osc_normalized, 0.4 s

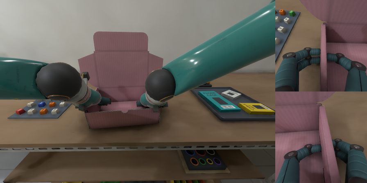R 574 -54 9, 69 -1 -72, 5 -100 7, 6, tips 0 -7 127, 12 16 130, -12 16 129. L 548 173 29, 69 9 -72, 11 -99 -3, 11, tips 0 20 127, 12 -8 128, -12 -7 128. Base. Head 0 28. Camera 197 1 275, 88 0 -47, 0 -100 0

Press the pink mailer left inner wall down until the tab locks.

[0.000, 0.000, 0.000, 0.000, 0.000, 0.000, 1.00, 0.000, 0.000, 0.000, 0.000, 0.000, 0.000, 0.000, 0.000, 0.000, -0.004, -0.003, 0.000, 0.000, 0.000, 0.000, 1.00, 0.000, -0.030, -0.004, 0.000, 0.061, -0.008, 0.000, 0.060, -0.009, 0.000, 0.000, 0.000, 0.000, 0.000]
